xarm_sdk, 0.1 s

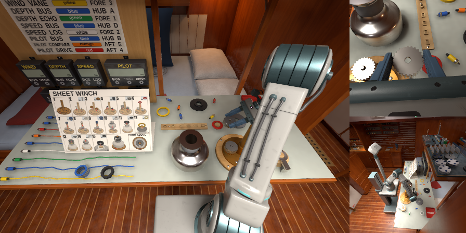R 459 -116 125, -1 79 -62, 100 1 0, 55. Base. Head -1 47. Camera 3 149 646, 68 -1 -73, -1 -100 0
arm.set_servo_cartesian([459.3, -116.3, 124.6, 179.7, -51.9, 90.8])
arm.set_gripper_position(423)
base.move(0.0, 0.0, 0.0)
head.move(-0.8, 47.2)

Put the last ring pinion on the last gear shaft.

arm.set_servo_cartesian([433.0, -167.9, 124.5, 179.7, -51.9, 93.3])
arm.set_gripper_position(346)
base.move(-0.1, 0.0, 0.0)
